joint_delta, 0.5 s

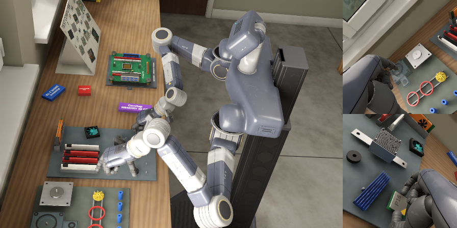R joints 20 89 -109 122 41 -82 105, 379 -24 18, 0 0 -100, 99 12 0, 18, tips 17 23 106, 17 68 107, 6 44 74, -10 40 66, -21 39 59. L joints 80 83 -47 102 80 -97 15, 431 396 251, 1 0 -100, -100 0 -1, 72, tips 15 13 123, 15 -106 123, 6 -43 74, -10 -40 66, -21 -39 59. Torso joints 462. Base. Camera 298 1274 1293, -1 -75 -66, -99 -8 11

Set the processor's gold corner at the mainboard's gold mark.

R500500500500500500500485t500503499i501495499m500500495r500500495l500500497 L500500500500500500500501t500500500i500499500m500500500r500500500l501500499 B500500500
